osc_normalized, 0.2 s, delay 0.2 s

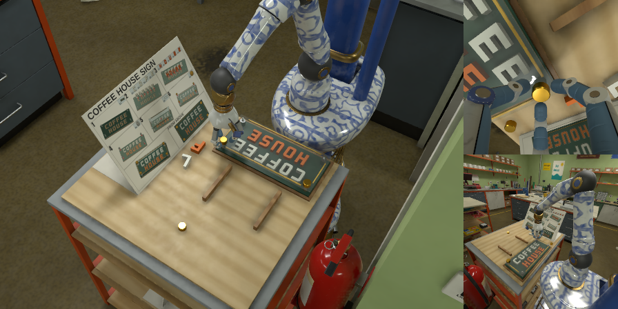R 415 -131 67, -1 0 -100, 49 -87 0, 31, tips 0 -24 146, 20 12 147, -21 12 147. Base. Camera 1220 398 1209, -53 -33 -79, -54 84 1

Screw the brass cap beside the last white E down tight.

[0.000, -0.002, -0.001, 0.012, 0.009, 0.640, 0.56, 0.000, 0.000, 0.000, 0.000, 0.000, 0.000, 0.000, 0.000, 0.000, 0.000, 0.000, 0.000]
